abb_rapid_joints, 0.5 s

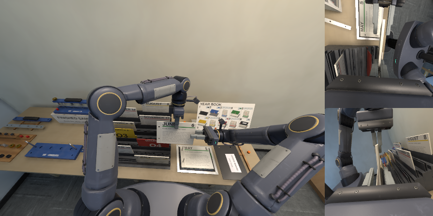R joints 35 38 8 111 54 83 50, 387 -143 1071, 0 100 1, 94 0 -34, 28. L joints -26 46 18 71 -14 93 -42, 406 -54 1118, -34 0 -94, -94 0 34, 5. Torso joints 578. Base. Camera 55 3 1595, 71 4 -70, 5 -100 0
T_ROB_R: MoveAbsJ [34.7,37.9,8.3,111.1,53.5,83.1,49.9], vmax, fine, tool0;
T_ROB_R: g_MoveTo 27.7;
T_ROB_L: MoveAbsJ [-26.1,46.5,18.1,70.8,-13.8,93.1,-41.7], vmax, fine, tool0;
T_ROB_L: g_MoveTo 4.6;
Set_torso [577.6];
Set_base [0.0,0.0,0.0];

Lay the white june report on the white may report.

T_ROB_R: MoveAbsJ [34.1,37.9,8.7,111.9,54.2,82.0,49.6], vmax, fine, tool0;
T_ROB_R: g_MoveTo 0.0;
T_ROB_L: MoveAbsJ [-26.1,46.5,18.2,70.7,-13.7,93.2,-41.7], vmax, fine, tool0;
T_ROB_L: g_MoveTo 0.0;
Set_base [0.0,-0.1,0.0];
